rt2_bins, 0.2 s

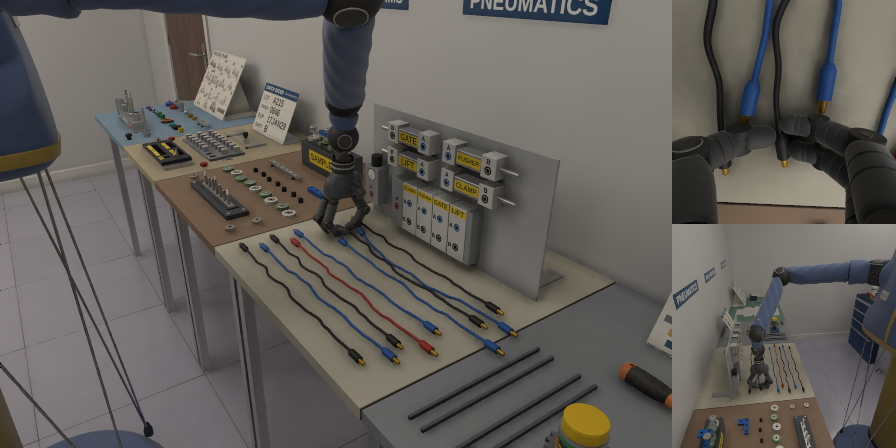R 776 -174 3, 0 5 -100, -100 6 0, 8, tips 0 -20 159, 15 5 160, -15 15 160. Base. Camera 41 -1212 639, 51 74 -43, 82 -58 -3

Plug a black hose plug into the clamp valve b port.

0 128 128 129 128 128 128 255 128 133 126 128 125 126 128 124 126 128 128 128
